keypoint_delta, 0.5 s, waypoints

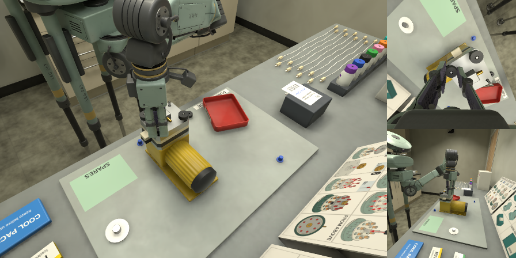R -75 394 370, 0 100 0, -12 0 99, 23. Base. Camera 574, 1 74 67, 100 -2 0

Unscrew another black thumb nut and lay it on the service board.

R500499500510500486491500514 B500500500
